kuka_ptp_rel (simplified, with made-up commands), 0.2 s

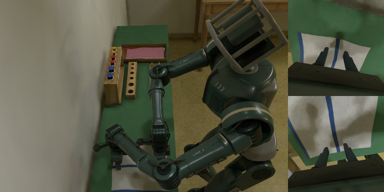R joints 75 -9 -100 81 -103 81 -88, 347 133 40, -1 0 -100, 1 -100 0, 46. L joints 72 26 -86 76 75 -82 49, 531 130 41, 1 0 -100, -1 -100 0, 47. Torso joints 349. Base. Camera 352 895 1195, 5 -72 -69, -100 -2 -4

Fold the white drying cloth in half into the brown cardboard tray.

R: PTP_REL {A1 -1.22, A2 -0.43, A3 -1.06, A4 -1.59, A5 -0.83, A6 -1.25, A7 -0.67}
L: PTP_REL {A1 -1.21, A2 -0.59, A3 -0.29, A4 -1.49, A5 -0.78, A6 1.30, A7 -0.65}
